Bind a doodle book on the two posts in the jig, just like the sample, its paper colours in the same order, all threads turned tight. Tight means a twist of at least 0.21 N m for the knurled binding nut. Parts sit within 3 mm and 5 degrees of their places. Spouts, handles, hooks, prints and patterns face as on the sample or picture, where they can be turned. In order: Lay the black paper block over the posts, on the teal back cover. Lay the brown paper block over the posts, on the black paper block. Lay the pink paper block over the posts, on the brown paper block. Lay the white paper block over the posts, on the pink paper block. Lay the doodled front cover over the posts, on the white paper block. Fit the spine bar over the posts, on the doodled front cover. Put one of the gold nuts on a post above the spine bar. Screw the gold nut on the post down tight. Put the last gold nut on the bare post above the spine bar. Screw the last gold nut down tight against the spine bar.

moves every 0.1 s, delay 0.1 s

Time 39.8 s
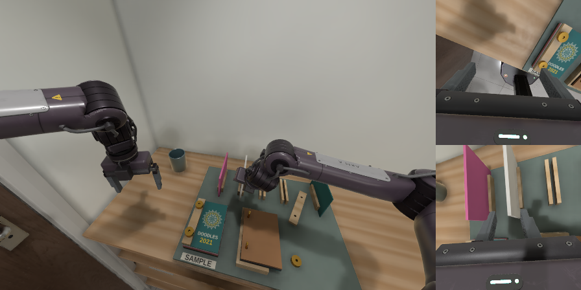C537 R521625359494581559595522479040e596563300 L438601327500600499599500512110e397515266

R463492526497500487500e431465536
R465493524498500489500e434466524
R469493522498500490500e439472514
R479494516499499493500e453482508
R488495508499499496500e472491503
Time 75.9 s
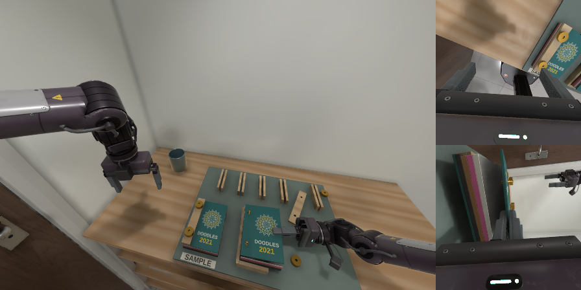C537 R546641313401516506484401504003e628563258 L438601327500600499599500512110e397515267

hold
hold
R499500499500499499511
hold
R499500499
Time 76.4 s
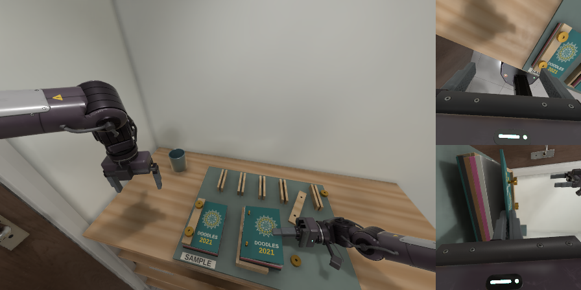C537 R546642313402518506482402504003e628563258 L438601327500600499599500512110e397515267

hold
R499499499500500499500
hold
R499499499
hold
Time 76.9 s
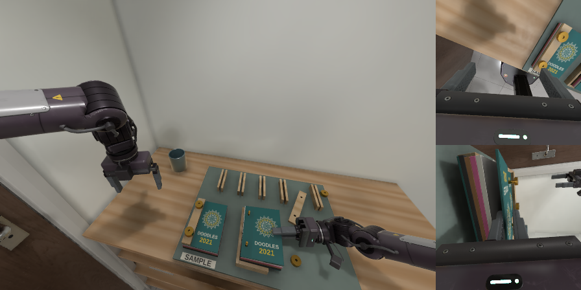C537 R546642313402519506481402504014e628563257 L438601327500600499599500512110e397515267

hold
R502499502499500495500
R505499505497500489500
R509499508497500485500
R512499511496500483500
R514500514496500482500
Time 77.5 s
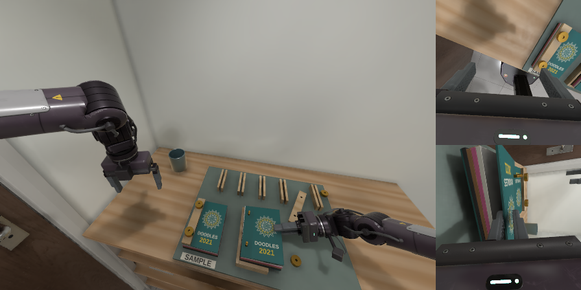C537 R550642317408539505462408509014e629560254 L438601327500600499599500512110e397515267

R514500515496500482500
R513501515496500482500
R513500514496499483530
R514499512498497483500
R516498510500495484500
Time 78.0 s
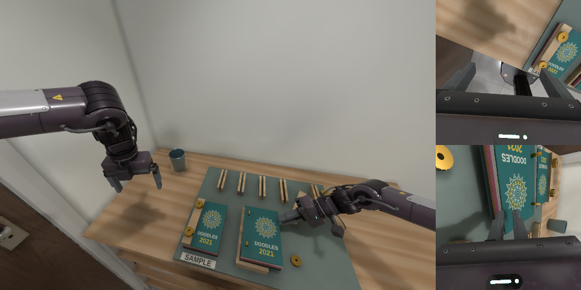C537 R558642326426567500434426513015e628558258 L438601327500600499599500512110e397515267

R518495508502493485500
R519494508504491485500
R519494508505490485500
R519495509504490485500
R518496511504490486500
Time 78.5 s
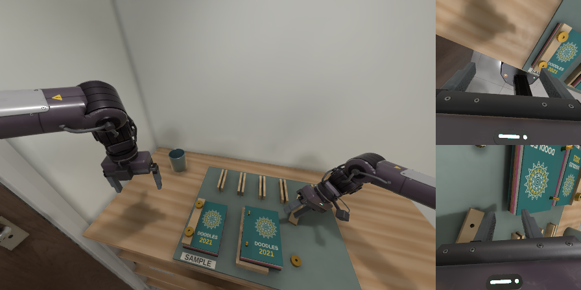C537 R569640331448585495415447496044e625556265 L438601327500600499599500512110e396515267

R517498513504490486500
R517499514504490485500
R516500515504490485500
R516500516504490485500e488491523
R516500516504490485500e486490523
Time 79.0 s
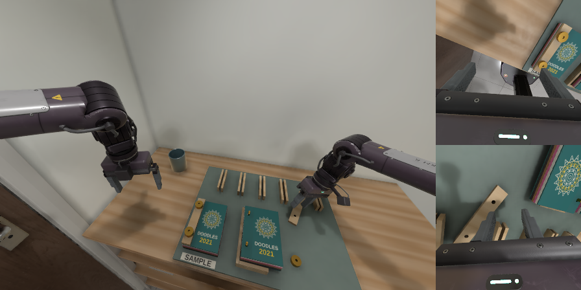C537 R579640340473596495407473475044e620553275 L438601327500600499599500512110e396515267

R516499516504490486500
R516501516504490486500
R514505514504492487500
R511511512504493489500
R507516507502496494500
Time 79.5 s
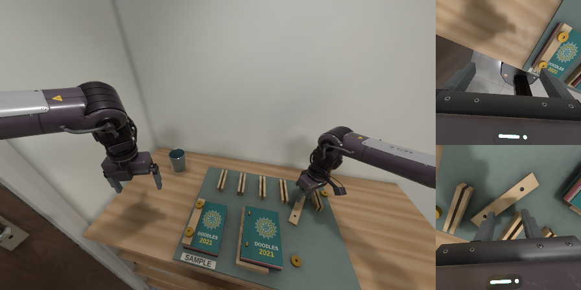C537 R587643349498600499409498458044e615551284 L438602327500600499599500512110e397516267

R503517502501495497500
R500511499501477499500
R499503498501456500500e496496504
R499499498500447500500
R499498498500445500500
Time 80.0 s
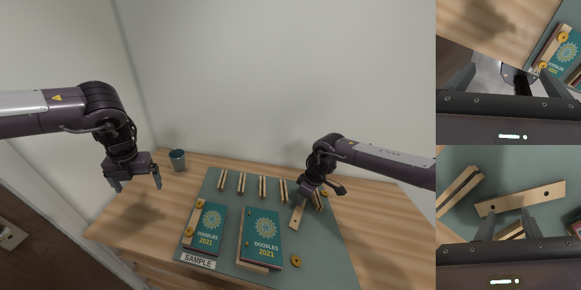C537 R588648349500600500445500417044e613550285 L438601327500600499599500512110e396515266

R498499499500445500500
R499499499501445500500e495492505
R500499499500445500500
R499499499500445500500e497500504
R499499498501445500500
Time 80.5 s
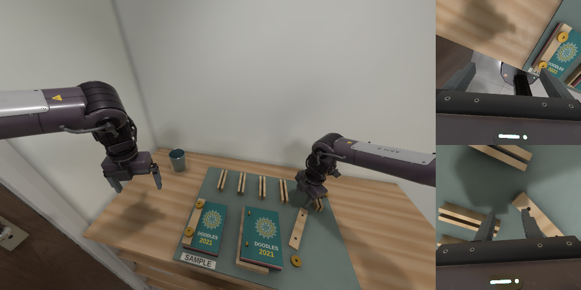C537 R588648350500600500544500410044e613548286 L438602327500600499599500512110e397516267

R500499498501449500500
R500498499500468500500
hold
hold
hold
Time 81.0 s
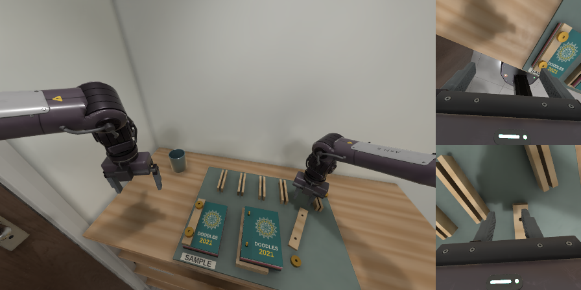C537 R588648349499600500582500442044e613548286 L438602327500600499599500512110e396516267

R497499493500500499508
R494499485
R491499475501500500500
R488499466
R486498462
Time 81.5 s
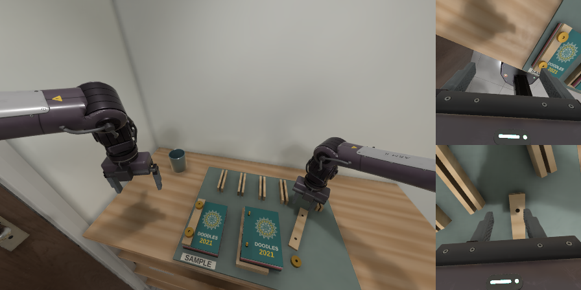C537 R584648340500600500582500442052e618549280 L438602327500600499599500512110e396516266

R487499464500499500500
R490500473e504499492
R493499483e501498497
R496499492
hold
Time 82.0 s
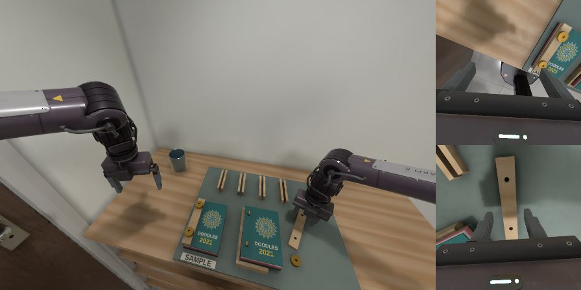C537 R580648328500600500582500443052e621549274 L438602327500600499599500512110e397516267

R499499498
hold
R500500498
R500508499
R499517499e497509507
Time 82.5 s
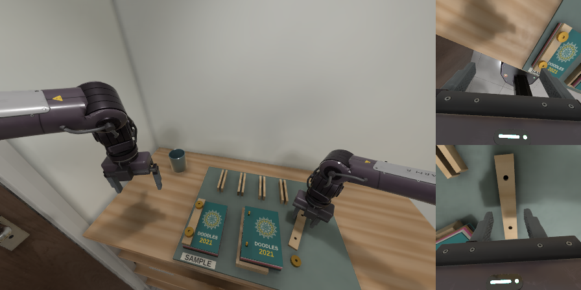C537 R580650328500600500582500443052e621550274 L438602327500600499599500512110e397516267

R499522499e497513507
R500523499e496513508
R499518499e497510507
R499511498e497505505
R499505498
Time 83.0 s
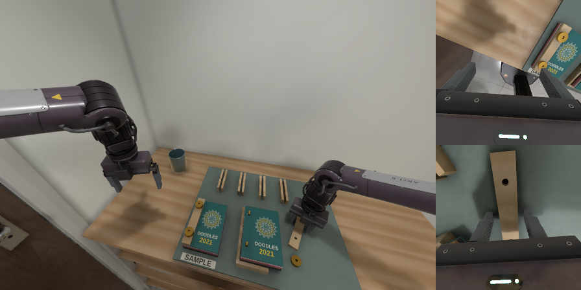C537 R580660327500600500582500443052e620555276 L438601327500600499599500512110e396515267

R499500499
hold
R500499499500500500493
hold
hold
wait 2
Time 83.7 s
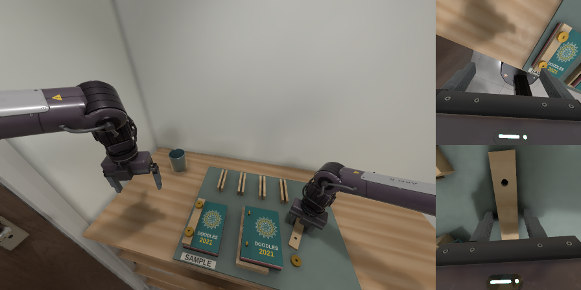C537 R580660327500600500582500443048e620555276 L438601327500600499599500512110e397515267

R499498499500500499493
hold
R499499499500500500493
hold
R500499499500500500493
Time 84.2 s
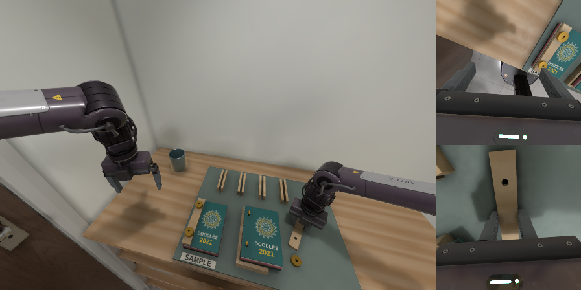C537 R580660327500600500582500443032e620555276 L438601327500600499599500512110e397515267

hold
R499499499500500500493
R499499499500500500504
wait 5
R499489498
R499476498
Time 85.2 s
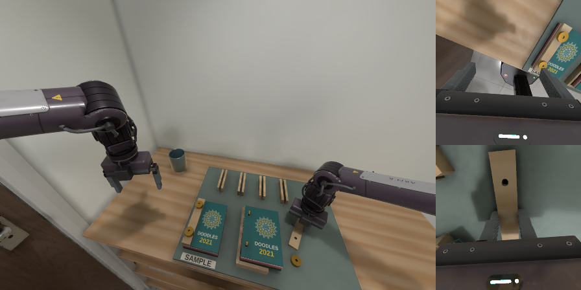C537 R580660327501600500582499443031e620555276 L438601327500600499599500512110e397515267

R498463499
R496455498
R487456496500497500500
R476464493500494500500
R465475491500491500500e490487516
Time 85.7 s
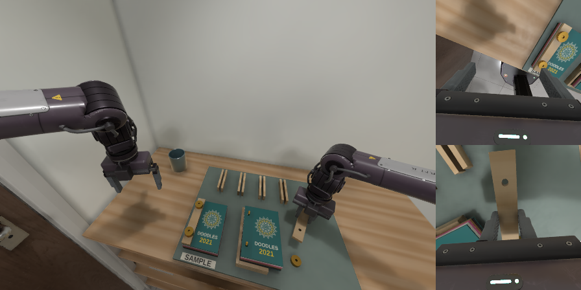C537 R576639327500600501584500446031e622551273 L438601327500600499599500512110e396515267

R456483490500489500500e485481523
R451490489500488500500e480482528
R449495488500488500500e473481532
R449498487499488500500e470481533
R451499487500488500500e467486532
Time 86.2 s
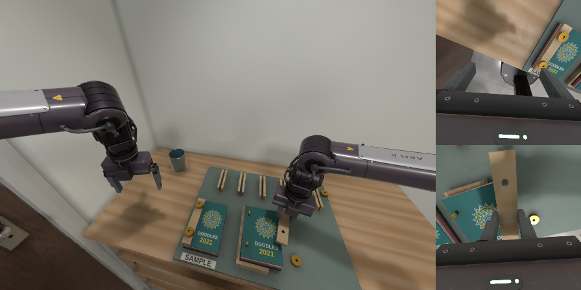C537 R552633321501600500593500465031e610540287 L438601327500600499599500512110e397515267

R457502489500489501500
R465504491500492501500
R480506494500495500500
R492506497
hold
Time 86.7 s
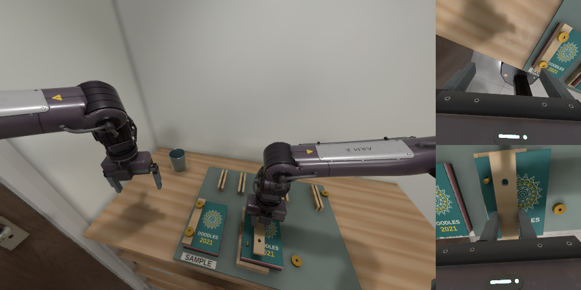C537 R534635316501600500598499479031e599539297 L438601327500600499599500512110e397515267

R501501499
hold
hold
hold
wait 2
R501499499
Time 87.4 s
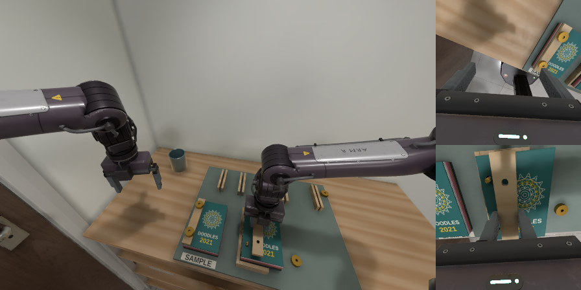C537 R534636316501600500598500479031e599539297 L438601327500600499599500512110e397515267

hold
hold
hold
R495500500
R488501501
R484502502
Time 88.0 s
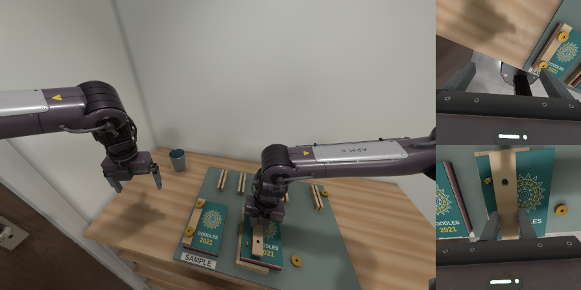C537 R532636317501600500598500479031e597539299 L438601327500600499599500512110e397515267

R484502503
R488503502
R494504501
R499504500
R501504499
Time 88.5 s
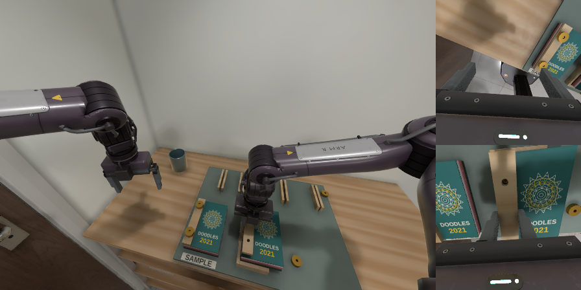C537 R527638318501600500598499479031e592540302 L438602327500600499599500512110e397515266

R500502498
R499501497
R500500498
R501500499
R501503499
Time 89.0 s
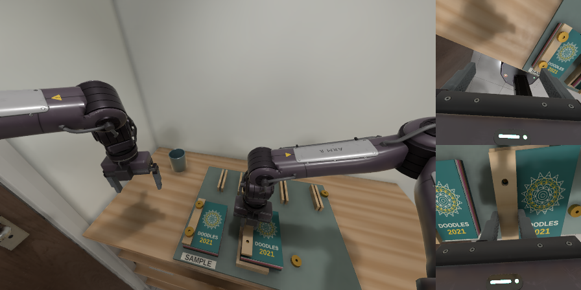C537 R527639318501600500598499479031e592541302 L438601327500600499599500512110e397515267

R501507499
R500509499
R500509499e495502503
R500508499
R500505499
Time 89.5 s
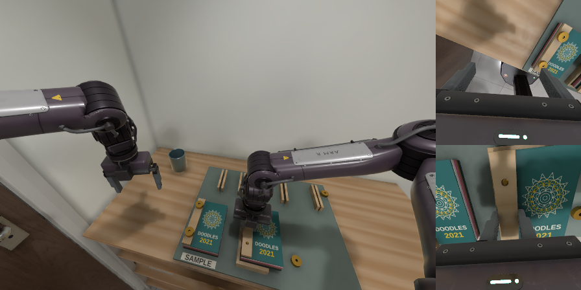C537 R527644318501600500598499479031e591543303 L438601327500600499599500512110e397515267

hold
R500500499
R500500499
hold
R501500499500500500521
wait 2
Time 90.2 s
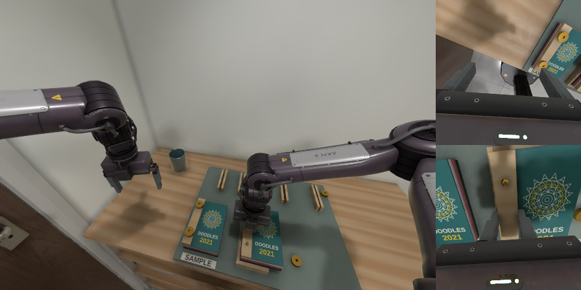C537 R527645318500600500598500479031e591543303 L438601327500600499599500512110e397515267

hold
R500499499
hold
hold
hold
R500489499
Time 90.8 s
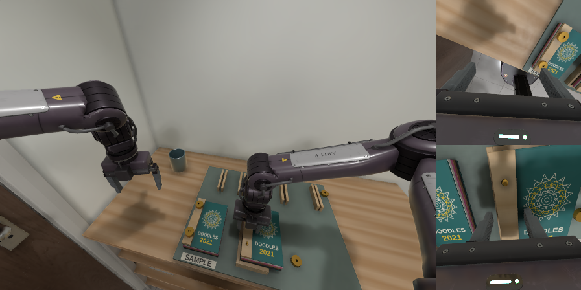C537 R527645318501600500598499479052e591543303 L438601327500600499599500512110e397515267

R501479498500499500500
R506476495500496500500
R513479493500492500500
R520487489500487500500
R525495486500483500500
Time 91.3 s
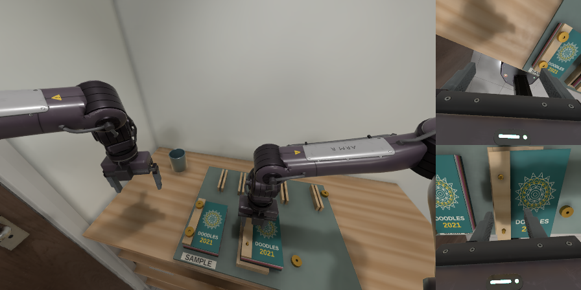C537 R532635316500600500600500491052e598538298 L438601327500600499599500512110e397515267

R527498485500482500500
R527499485500481500500
R527499485500481500500e523501478
R527499485500482500500e522502476
R526499485500481500500
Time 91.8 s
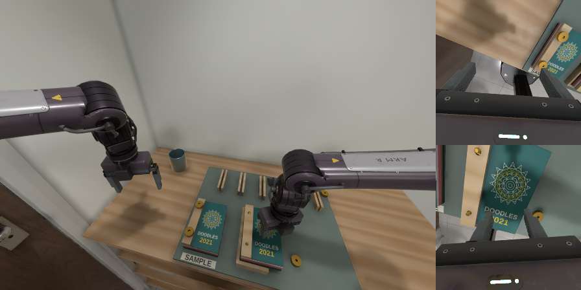C537 R546634308500600500597500526052e612539285 L438601327500600499599500512110e397515267

R526501485500481500500
R525505487500482500500
R523510488500482499500
R520515489500481499500
R517519490500481500500
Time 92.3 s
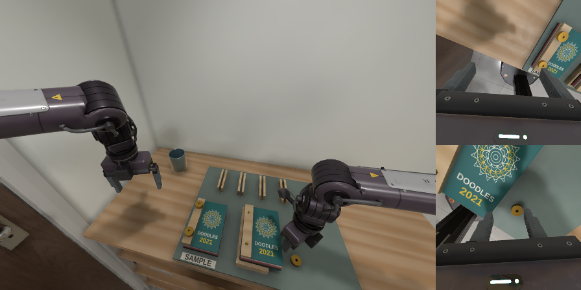C537 R559638302500600500581500558052e622546272 L438601327500600499599500512110e397515267

R515520491500483500500
R514519491500485499500
R510514493500488499500
R506508496500493500500e502508496
R502503498500497500500
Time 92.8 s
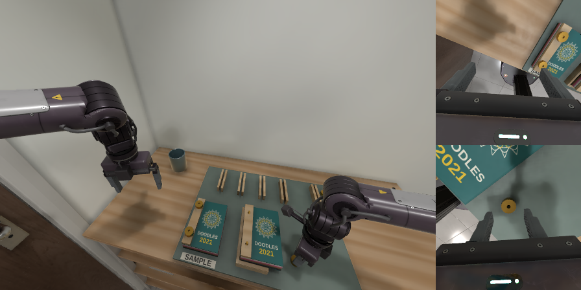C537 R566648299500600500564500577052e626552265 L438601327500600499599500512110e397515267

hold
hold
hold
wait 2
R500508499
R500518499e499507506
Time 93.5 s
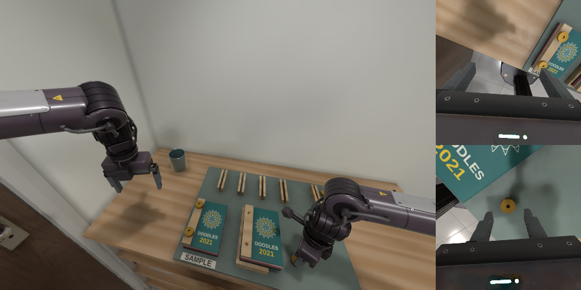C537 R566648299500600500564500577052e626553265 L438602327500600499599500512110e397516267

R499523498e498510506
R499523499e497509508
R499517499
R500511499
R499505499
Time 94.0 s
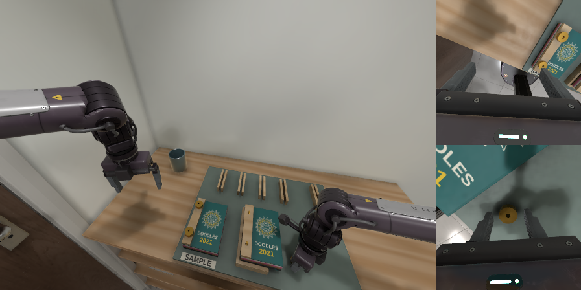C537 R566659298500600499564500577052e624557268 L438601327500600499599500512110e397515267

hold
hold
R500499499500500501495
hold
R500499499500500500495
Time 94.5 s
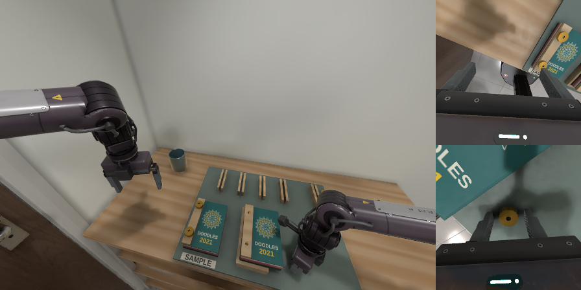C537 R566660298499600499564501577052e625557268 L438601327500600499599500512110e397515267

R499499499500500500495
R499499499500500500495
hold
R500499499501500500495
R500499499501500500495
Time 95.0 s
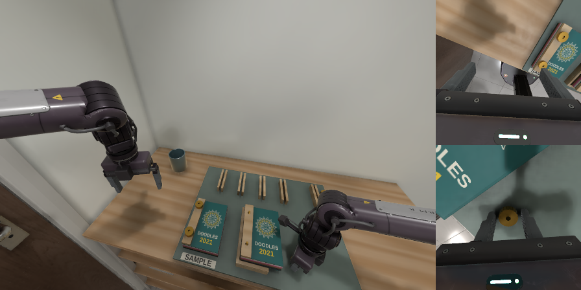C537 R566660298499600499564501577042e625557267 L438601327500600499599500512110e397515267

hold
R499500499500500499495
hold
R500499499500500500500
R500499499500500500495
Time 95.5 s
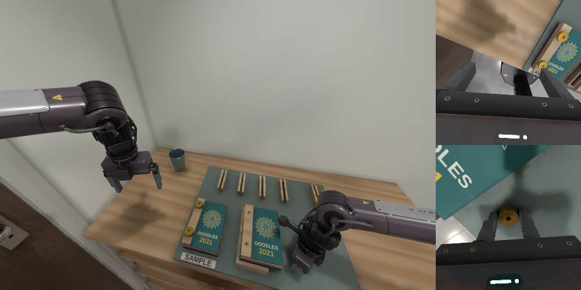C537 R566660298500600500564500577037e625557268 L438601327500600499599500512110e397515267

hold
R500499499500500500495
R500499499500500500495
hold
R499500499500500500495
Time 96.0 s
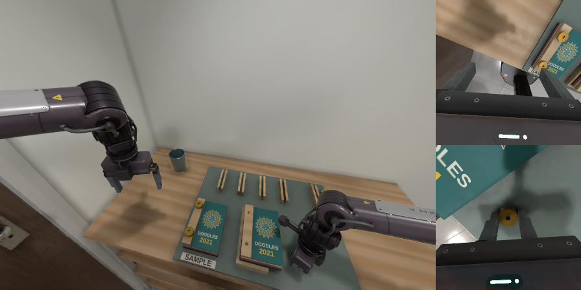C537 R566660298500600500564500577032e624557268 L438601327500600499599500512110e397515267

hold
hold
R500499498500500500495
hold
R500499499500500500495
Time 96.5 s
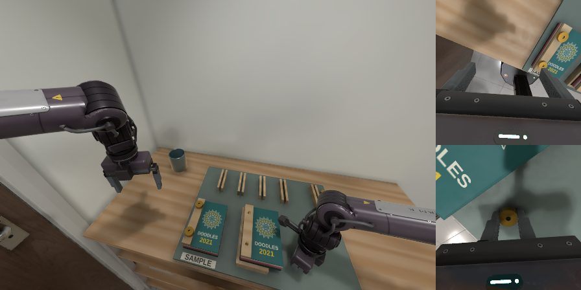C537 R566660298500600499564501577029e624557268 L438601327500600499599500512110e397515267

hold
hold
R499499499
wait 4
R499499499
hold
hold
hold
R499495498500496500500
R499490498500492500500
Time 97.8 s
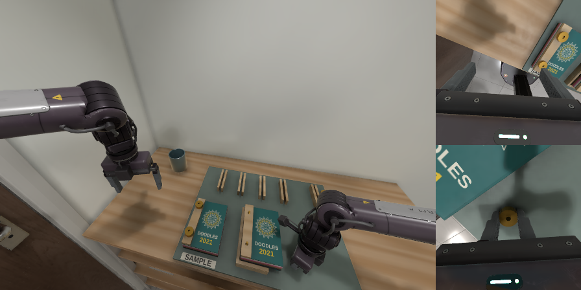C537 R566659298500600499562501579029e624557268 L438601327500600499599500512110e397515267

R499484499500488500500
R497479500500484500500
R492477500500482500500
R487477501500482500500
R485478502500482499500 L499500499
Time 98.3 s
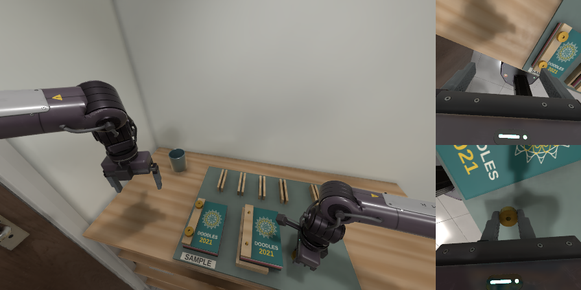C537 R563649299499600500537501593029e624555268 L438601327500600499599500512110e397515267

R484478503500482499500
R482478503500483500500
R482480502500483500500e489487519
R480483503500482500500
R478486503500482500500
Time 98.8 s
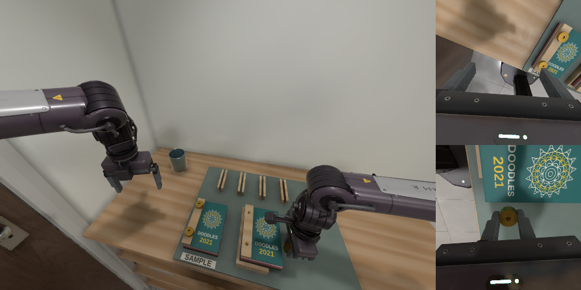C537 R553638301500600500503500600029e619549278 L438601327500600499599500512110e397515267

R475490504500482500500e481486526
R474493505500482501500e478483525
R473493506500483501500e477484524
R473494504500483500500e475488524
R473494504501482500500e473486522
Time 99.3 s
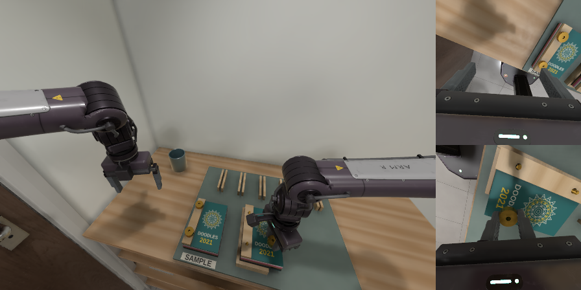C537 R539634304500600499470501595029e607541291 L438601327500600499599500512110e397515267

R474494504500483500500e474482519
R476494504500484500500e474486517
R479495504500486500500e478492514
R485496502500490501500
R491497501500494501500
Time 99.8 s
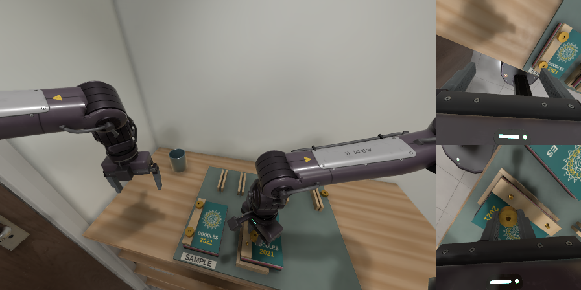C537 R527632306500600499445501583029e595535298 L438602327500600499599500512110e397515267

R496498500
R499499499501499500500
hold
R501500499500500500500
hold
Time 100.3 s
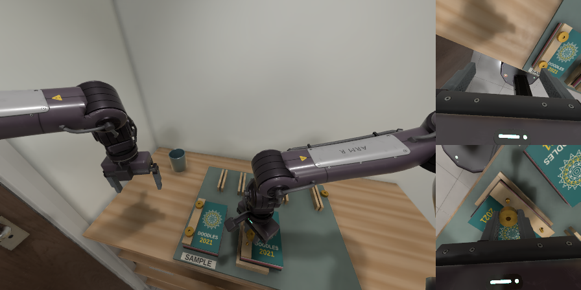C537 R526631307500600500443500582029e594535299 L438601327500600499599500512110e397515267

R500500499
R498503497
R496508496
R494511495
R494512495
